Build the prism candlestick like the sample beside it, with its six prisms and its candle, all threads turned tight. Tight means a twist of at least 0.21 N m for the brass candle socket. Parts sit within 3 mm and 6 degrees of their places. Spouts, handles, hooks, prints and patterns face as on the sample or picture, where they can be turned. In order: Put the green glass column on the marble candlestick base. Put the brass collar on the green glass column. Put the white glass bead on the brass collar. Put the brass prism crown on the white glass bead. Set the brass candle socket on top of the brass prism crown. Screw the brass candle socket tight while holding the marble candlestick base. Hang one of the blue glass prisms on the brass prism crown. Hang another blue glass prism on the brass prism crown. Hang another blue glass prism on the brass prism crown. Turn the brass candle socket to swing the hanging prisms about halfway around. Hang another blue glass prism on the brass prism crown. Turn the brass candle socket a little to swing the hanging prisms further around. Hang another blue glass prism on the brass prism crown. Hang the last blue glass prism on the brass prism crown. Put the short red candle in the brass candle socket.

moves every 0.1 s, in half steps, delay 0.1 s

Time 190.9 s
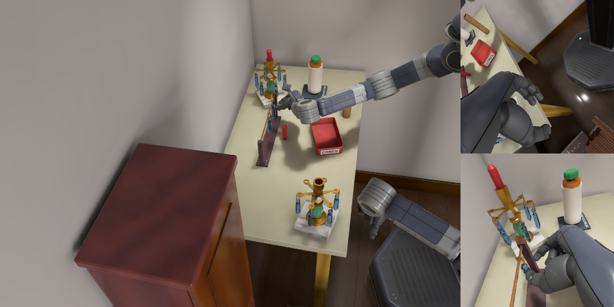C547 R517777566435564540553500585009t515530625i516564626m506543574r490540566l478539559e607751551 L572769419493598480467479408041t515481624i523426625m506426625r490460566l479461560e617724353

R483516510
R483516510
R489512509
R495504506
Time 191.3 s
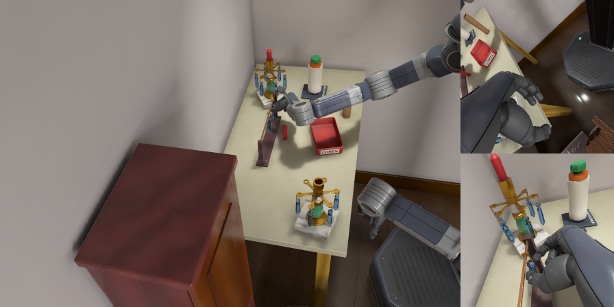C547 R513781568435564540553500585009t515530625i516564626m506543574r490540566l478539559e605750550 L572769419493598480467479408041t515481624i523426625m506426625r490460566l479461560e617724353

hold
R502498500
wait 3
Rt500506500i500494500
hold
Rt500506500i501493500
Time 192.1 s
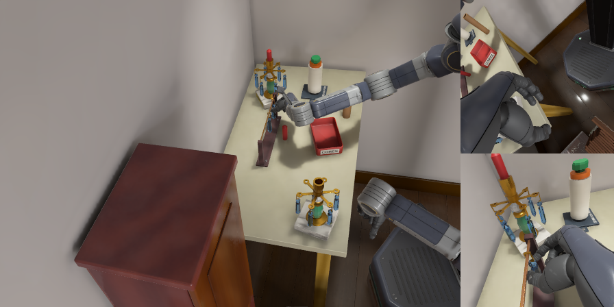C547 R513782568435564540552500585007t515531625i516563626m506543574r490540566l478539559e604750550 L572769419493598480467479408041t515481624i523426625m506426625r490460566l479461560e617724353

Rt500506500i501493500
Rt500503499i501496499
Rt500505498i501494498m500500498r500500498l501500499
Ri500495498m501500497r500500497l500500498
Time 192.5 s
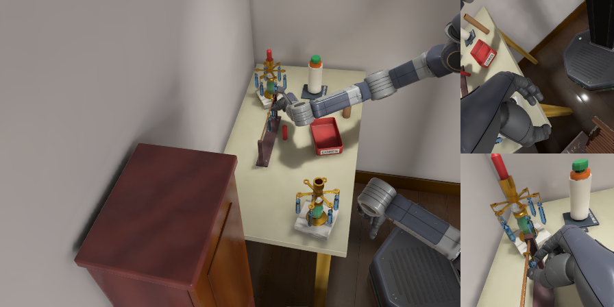C547 R513781568435564540552500585000t515536625i516558627m506543574r490540566l478539559e604750550 L572769419493598480467479408041t515481624i523426625m506426625r490460566l479461560e617724353

Rt500508498i500493498m501500497r500500497l500500497
Ri501493498m500500497r500500497
hold
hold
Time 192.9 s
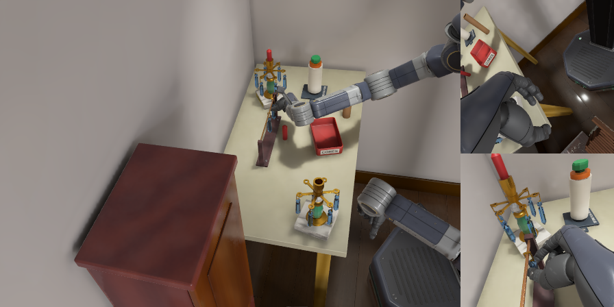C547 R513781568435564540552500585000t515536625i516558626m507543571r490540563l478540556e604750550 L572769419493598480467479408041t515481624i523426625m506426625r490460566l479461560e617724353

R502494500t501507498m500500498r500501499l501501499
R502488500
R502484500
R502486500
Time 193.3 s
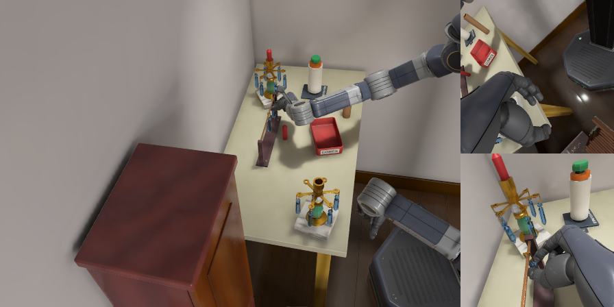C547 R513780568435564540552500585000t515537625i516558626m506543568r490541561l479540555e604750550 L572769419493598480467479408041t515481624i523426625m506426625r490460566l479461560e617724353

R506490499
R510494497
R520498496
R529496493
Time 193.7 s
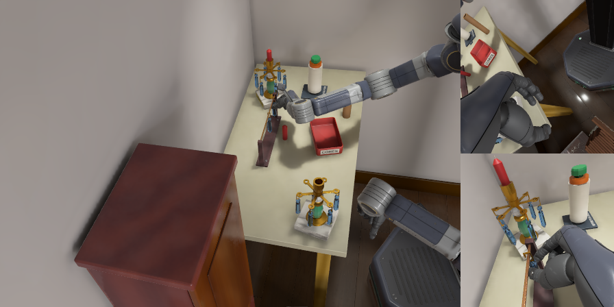C547 R514778568435564540552500585000t515537625i516558626m506543568r490541561l479541555e605750550 L572769419493598480467479408041t515481624i523426625m506426625r490460566l479461560e617724353

R539490488500494500500e529514513
R546486482500488500500e542518518
R544484478498478500500e552522519
R535484473498468498500
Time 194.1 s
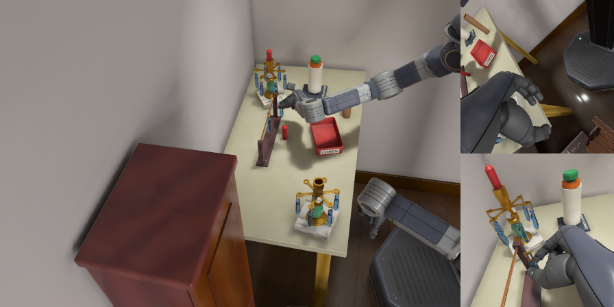C547 R520777566433564538550500587000t515537625i516558626m506543568r490541561l479541555e612754553 L572769419493598480467479408041t515481624i523426625m506426625r490460566l479461560e617724353

R527484471498464500500
R521486470498464500500
R517490470498464500500t502507498e551510513
R515492467498464500500e547506515
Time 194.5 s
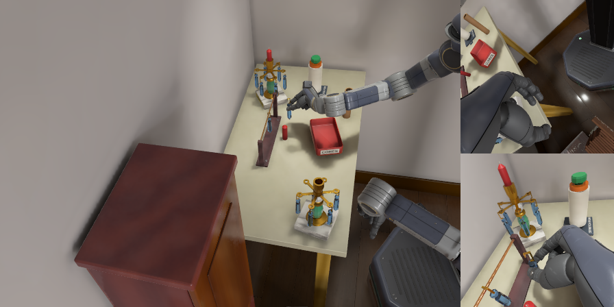C547 R528773558426565517524501597000t515537625i516558626m506543568r490541561l479541555e626758556 L572769419493598480467479408041t515481624i523426625m506426625r490460566l479461560e617724353

R513490465498464500500e543504512
R512492463500464498500e539502512
R508492461500462498500e533498513
R504492458500462500500e529494515
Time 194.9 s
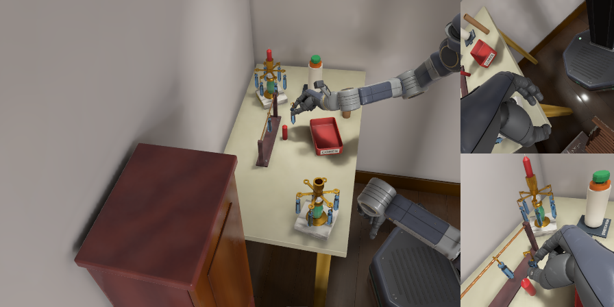C547 R530772549425566496496502600000t516537625i516558626m506543568r490541561l479541555e636759559 L572769419493598480467479408041t515481624i523426625m506426625r490460566l479461560e617724353

R502492456500464502500e522490518
R503494454498464500500e516486522
R501496452500464500500e510482523
R499494452500464500500e503480526
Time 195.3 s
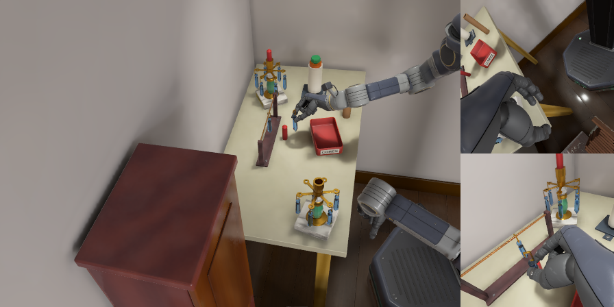C547 R531771538430566474468503595000t516537625i516558626m506543568r490541561l479541555e641757563 L572769419493598480467479408041t515481624i523426625m506426625r490460566l479461560e617724353

R497494451500462500500e497478528
R495496449500462502500e491474529
R493496449500464502500
R493496449500464500500
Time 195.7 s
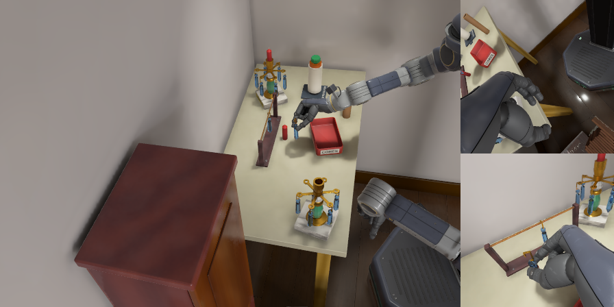C547 R530770526439566456442502582000t516537625i516558626m506543568r490541561l479541555e641752569 L572769419493598480467479408041t515481624i523426625m506426625r490460566l479461560e617724353

R493496449500464500500
R491496449500464502500e467456529
R491496449498462502500
R491496447498462500500i501492497r500501499l500500499
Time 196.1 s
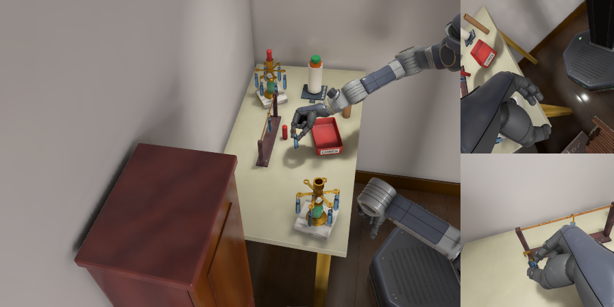C547 R529769516452566442424502565000t516537625i516558626m506543568r490541561l479541555e635745575 L572769419493598480467479408041t515481624i523426625m506426625r490460566l479461560e617724353

R491498445500464500500t502508498i501491497m500501499
R489498445500464502500t502509497i501490497m500501498r500501498l500500499
R489498445500464502500t502509498i501491498l500500499
R491498445500464500500i501491497e419404506
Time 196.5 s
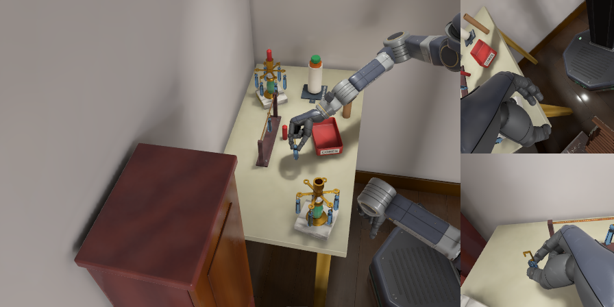C547 R526769501472565429407502538000t516536625i516557626m506544567r490542560l479541554e624732580 L572769419493598480467479408041t515481624i523426625m506426625r490460566l479461560e617724353

R494500443498462500500t502510497i502489496m500500499r500500498l500500499e406380493
R492502441498462500500t502512496m500500498r499501498l500501498e393360465
R492500441500464502500t501511496m500500497e379336424 Le498502502
R490496441500466502500r500501498
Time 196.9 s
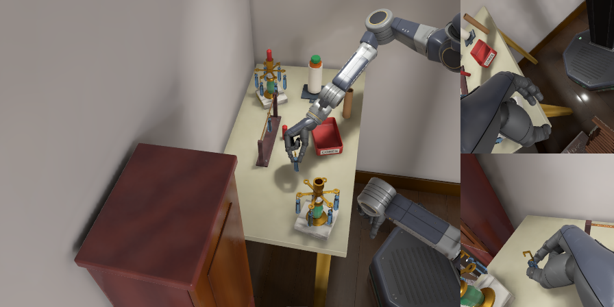C547 R525770488494565424400502509000t516537625i516557626m506545565r490542558l478541553e604707577 L572769419493598480467479408041t515481624i523426625m506426625r490460566l479461560e617724353

R497496433498466502500l500500499e420410394
R507498428498470502500e451476425
R518504439500480500500t501509497i501490497e475508463 L504498500
R520502456500492500500t501507498i501493498m500500501r500500501l501500501
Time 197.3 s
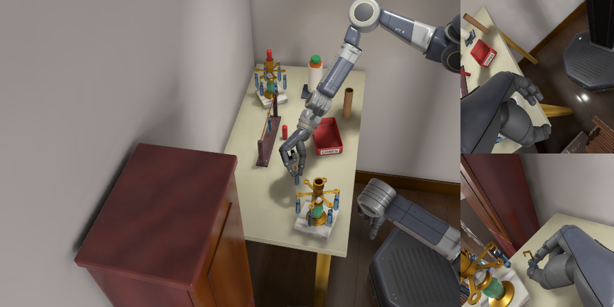C547 R524770473512564424401500484000t516537625i516557626m506545563r490543556l478541551e585686557 L572769419493598480467479408041t515481624i523426625m506426625r490460566l479461560e617725353

R516500477500498500500m500500502r500499502l501499502
R507500493i501493498m500500503r500499503
Rm500500503l500499502
hold
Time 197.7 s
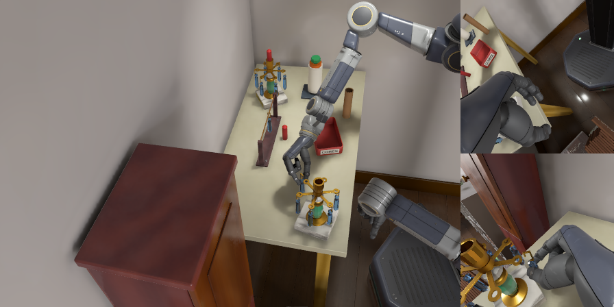C547 R527770467516565425402500480000t516536625i516557626m506544565r490542558l479541552e584689555 L572769419493598480467479408041t515481624i523426625m506426625r490460566l479461560e617725353

hold
R508498497
R513498491500498500500m500499501r500499501l501500501
R513500487
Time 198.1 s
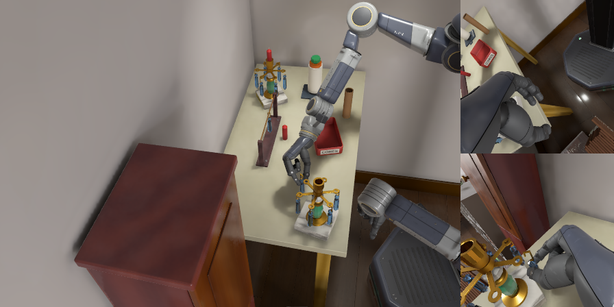C547 R527770467515565425402500480000t516536625i516557626m506544567r490542559l478540554e584689556 L572769419493598480467479408041t515481624i523426625m506426625r490460566l479461560e617725353

R511500487
R507502493
R504506498
R504510500
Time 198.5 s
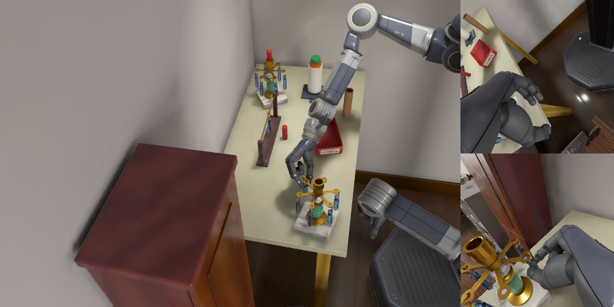C547 R529771464516565425402500479000t516536625i516557626m506543568r490541560l479540555e584690556 L572769419493598480467479408041t515481624i523426625m506426625r490460566l479461560e617725353

R502510500
R502508500
R502504500
hold
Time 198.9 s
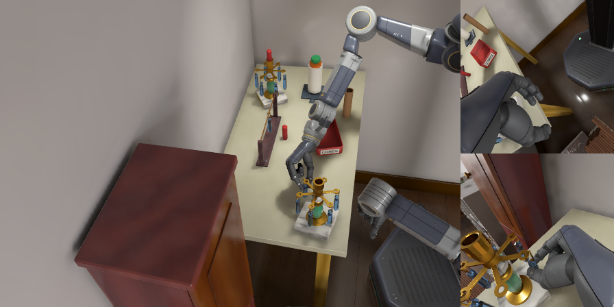C547 R529773464516565425402500479000t516536625i516557626m506543568r490541560l479540555e584693556 L572769419493598480467479408041t515481624i523426625m506426625r490460566l479461560e617725353

hold
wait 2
R504500500t500506499
R504498500
R504498500
